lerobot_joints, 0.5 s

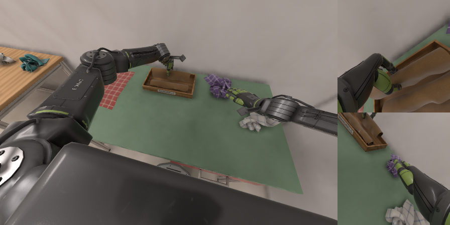R joints 97 62 -119 119 37 -41 63, 488 -223 956, 14 0 -99, 93 35 13, 29, tips 55 104 74, 27 143 97, 4 154 102, -18 145 98, -40 123 85. L joints 83 22 -100 53 61 -45 50, 714 175 936, 7 1 -100, -100 -3 -7, 25, tips 13 -10 124, 27 -49 125, 7 -50 127, -10 -43 56, -22 -42 51. Torso joints 479. Base. Head 15 58. Camera 92 17 1433, 51 14 -85, 26 -97 0
{"right_j1.pos": 96.8, "right_j2.pos": 62.4, "right_j3.pos": -118.5, "right_j4.pos": 119.2, "right_j5.pos": 37.0, "right_j6.pos": -41.0, "right_j7.pos": 63.5, "right_grip.pos": 31, "right_thumb_x.pos": 55.2, "right_thumb_y.pos": 103.8, "right_thumb_z.pos": 74.1, "right_index_x.pos": 26.8, "right_index_y.pos": 143.0, "right_index_z.pos": 97.2, "right_middle_x.pos": 4.2, "right_middle_y.pos": 153.6, "right_middle_z.pos": 101.6, "right_ring_x.pos": -17.8, "right_ring_y.pos": 144.9, "right_ring_z.pos": 97.7, "right_little_x.pos": -40.3, "right_little_y.pos": 123.2, "right_little_z.pos": 85.1, "left_j1.pos": 82.8, "left_j2.pos": 21.8, "left_j3.pos": -99.6, "left_j4.pos": 53.2, "left_j5.pos": 60.6, "left_j6.pos": -44.6, "left_j7.pos": 49.5, "left_grip.pos": 26, "left_thumb_x.pos": 13.2, "left_thumb_y.pos": -9.8, "left_thumb_z.pos": 124.3, "left_index_x.pos": 26.6, "left_index_y.pos": -48.9, "left_index_z.pos": 125.3, "left_middle_x.pos": 7.4, "left_middle_y.pos": -49.8, "left_middle_z.pos": 126.6, "left_ring_x.pos": -10.0, "left_ring_y.pos": -42.8, "left_ring_z.pos": 56.0, "left_little_x.pos": -21.8, "left_little_y.pos": -41.6, "left_little_z.pos": 50.6, "t1.pos": 478.9, "forward.pos": 0.0, "left.pos": 0.0, "turn_left.pos": 0.0, "pan.pos": 14.9, "tilt.pos": 58.0}

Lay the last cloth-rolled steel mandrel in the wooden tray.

{"right_j1.pos": 96.8, "right_j2.pos": 62.3, "right_j3.pos": -118.5, "right_j4.pos": 119.2, "right_j5.pos": 37.0, "right_j6.pos": -41.0, "right_j7.pos": 63.5, "right_grip.pos": 30, "right_thumb_x.pos": 55.2, "right_thumb_y.pos": 103.7, "right_thumb_z.pos": 74.2, "right_index_x.pos": 26.8, "right_index_y.pos": 142.4, "right_index_z.pos": 97.8, "right_middle_x.pos": 4.2, "right_middle_y.pos": 153.5, "right_middle_z.pos": 101.7, "right_ring_x.pos": -18.0, "right_ring_y.pos": 145.5, "right_ring_z.pos": 97.2, "right_little_x.pos": -40.3, "right_little_y.pos": 122.5, "right_little_z.pos": 85.7, "left_j1.pos": 82.9, "left_j2.pos": 21.7, "left_j3.pos": -99.5, "left_j4.pos": 53.1, "left_j5.pos": 61.0, "left_j6.pos": -44.9, "left_j7.pos": 49.1, "left_grip.pos": 10, "left_thumb_x.pos": 17.8, "left_thumb_y.pos": -51.8, "left_thumb_z.pos": 114.3, "left_index_x.pos": 18.8, "left_index_y.pos": -34.3, "left_index_z.pos": 118.4, "left_middle_x.pos": 3.8, "left_middle_y.pos": -32.4, "left_middle_z.pos": 116.1, "left_ring_x.pos": -10.1, "left_ring_y.pos": -43.0, "left_ring_z.pos": 55.9, "left_little_x.pos": -21.5, "left_little_y.pos": -41.6, "left_little_z.pos": 50.5, "t1.pos": 479.1, "forward.pos": 0.0, "left.pos": 0.0, "turn_left.pos": 0.0, "pan.pos": 14.9, "tilt.pos": 58.0}
